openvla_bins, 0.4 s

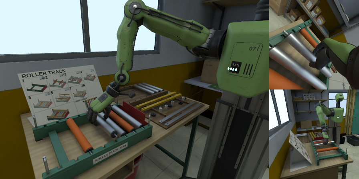R -158 145 638, -20 84 51, -73 22 -64, 26, tips 16 25 124, 22 66 125, 5 66 125, -12 62 120. Base. Camera 445, 4 -94 -34

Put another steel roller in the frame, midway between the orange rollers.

128 131 130 129 131 135 28 128 128 128 128 128 128 128 128 128 128 128 128 128 128 128
